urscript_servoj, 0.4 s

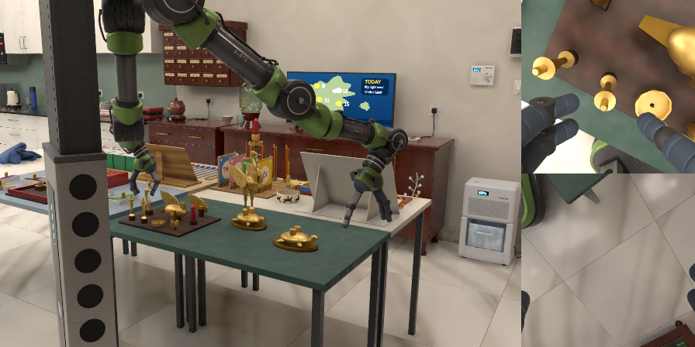R joints 4 46 29 -3 -115 -4, 629 -258 939, 0 0 -100, 100 0 0, 126, tips 0 -75 146, 12 74 147, -12 74 147. L joints 77 15 69 34 -99 67, 237 644 864, -5 3 -100, 80 -60 -6, 47, tips 0 33 146, 12 -32 147, -12 -32 147. Torso joints 775. Base. Camera -312 -1371 1377, 46 86 -21, 88 -47 1
servoj([0.0622, 0.8066, 0.5120, -0.0440, -2.0158, -0.0667]) # right
rq_move(0) # right
set_thumb([0.000, -0.075, 0.146]) # right
set_index([0.012, 0.074, 0.147]) # right
set_middle([-0.012, 0.074, 0.147]) # right
servoj([1.3379, 0.2628, 1.2042, 0.5890, -1.7269, 1.1759]) # left
rq_move(160) # left
set_thumb([0.000, 0.033, 0.146]) # left
set_index([0.012, -0.032, 0.147]) # left
set_middle([-0.012, -0.032, 0.147]) # left
set_torso([0.775])
set_base([0.000, 0.000, 0.0000])

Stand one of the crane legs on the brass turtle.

servoj([1.3386, 0.2980, 1.0472, 0.5820, -1.6249, 1.1069]) # left
rq_move(194) # left
set_thumb([0.000, 0.023, 0.146]) # left
set_index([0.012, -0.022, 0.147]) # left
set_middle([-0.012, -0.022, 0.147]) # left
set_base([0.000, 0.000, 0.0001])
